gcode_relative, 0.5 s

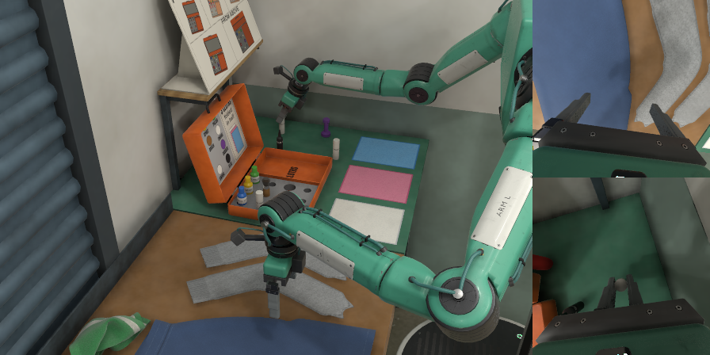R 792 -430 61, 44 -5 -90, -10 -100 1, 20. L 522 419 115, 0 0 -100, 0 -100 0, 110. Base. Camera 251 1264 999, 28 -78 -55, -95 -32 -3

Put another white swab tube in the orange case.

T1 G91 G1 X-12.0 Y11.3 Z57.1 A0.0 B0.0 C0.0 S15.2
